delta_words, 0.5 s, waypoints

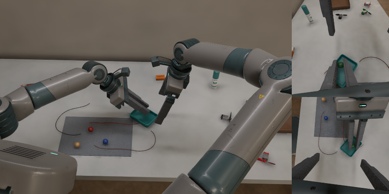R 68 914 857, -27 96 4, 13 0 99, 128. L 13 991 914, 67 74 6, 9 0 -100, 18. Camera 1042, 1 71 70, 100 -2 0

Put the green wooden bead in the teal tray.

R right 1 tipaway 0 L down 10 near 1 close 18
